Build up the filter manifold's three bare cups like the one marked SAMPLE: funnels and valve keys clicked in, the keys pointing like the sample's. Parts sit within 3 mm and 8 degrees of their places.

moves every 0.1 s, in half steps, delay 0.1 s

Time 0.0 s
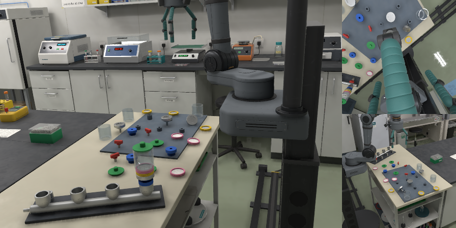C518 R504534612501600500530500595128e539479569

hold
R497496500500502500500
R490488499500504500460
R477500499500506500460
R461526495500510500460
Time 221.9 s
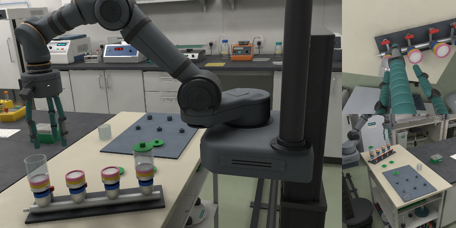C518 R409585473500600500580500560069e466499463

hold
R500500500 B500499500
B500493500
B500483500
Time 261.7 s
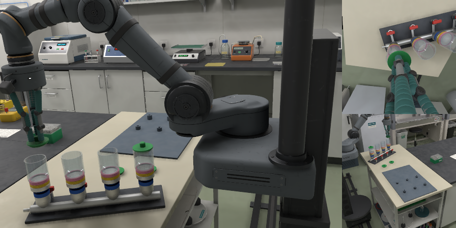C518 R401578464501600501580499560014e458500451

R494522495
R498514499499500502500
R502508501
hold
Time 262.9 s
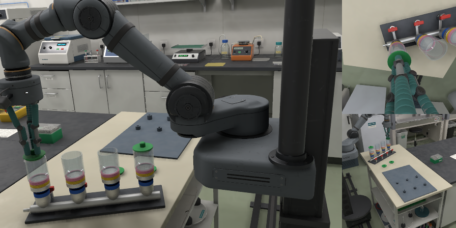C518 R400587461500600500580500560014e457502450

R500510500
R500508500
R500504500
hold
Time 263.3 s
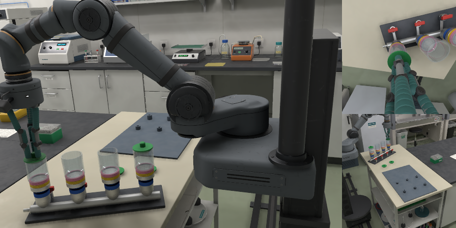C518 R399589461500600500580500560014e456503450

hold
R500498500500500500514
hold
hold
hold
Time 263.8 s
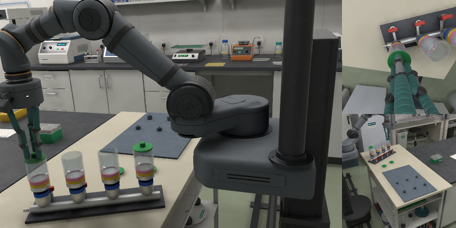C518 R400588461500600500580500560023e456503450

hold
hold
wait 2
R500484500
R502470501500500500527
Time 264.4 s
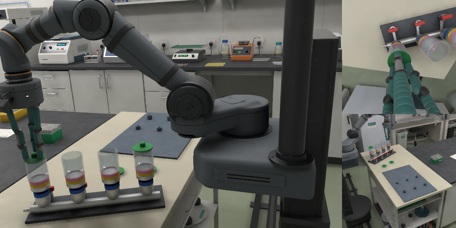C518 R400587461500600500580500560028e457502450

R511458509
R524458521
R547478541e537476509
R566506558
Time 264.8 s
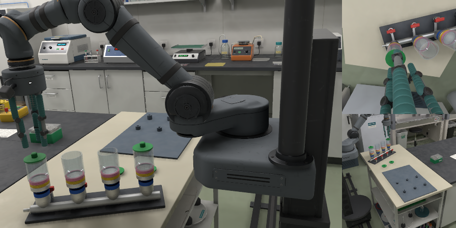C518 R403580464499600500580500560046e460499451

R576528562
R578538566
R578544566
R578548566
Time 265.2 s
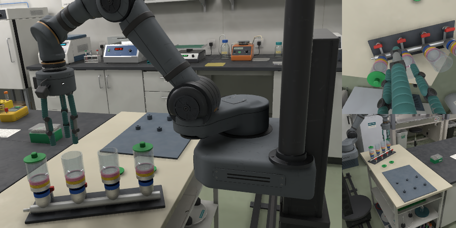C518 R420586478499600500580501560055e470494454

R578550566
R577550564
R575550563
R577550564
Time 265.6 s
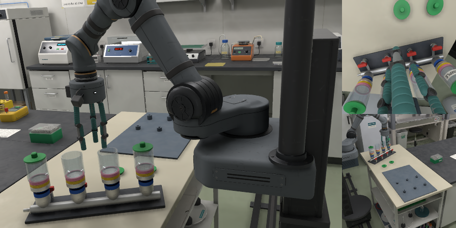C518 R437597492499600499580501560055e477492461

R575550563
R577552564501502498500
R575554563
R575554563e519526551
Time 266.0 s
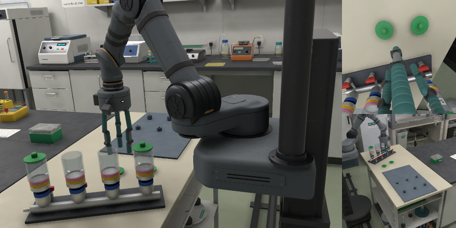C518 R453609505500600499580501560055e480494471

R572552560e519528554
R566552555e517526557
R551548545e512526553
R535544530
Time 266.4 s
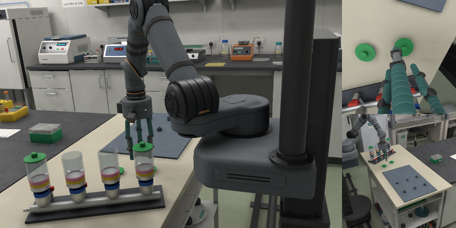C518 R469621518500600499580501560055e485501486

R519532514
R507522504
hold
R500504500
